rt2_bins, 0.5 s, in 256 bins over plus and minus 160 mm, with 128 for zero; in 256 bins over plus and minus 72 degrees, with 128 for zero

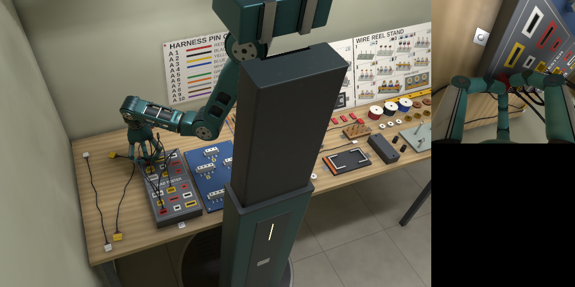R 275 272 833, -44 -3 -90, -89 9 44, 13, tips 0 -5 131, 18 10 139, -17 10 139. Base. Camera -630 386 1924, 61 -26 -75, -38 -93 2

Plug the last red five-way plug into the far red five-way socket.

0 131 129 129 126 111 130 249 128 122 132 133 131 134 122 131 134 128 128 128
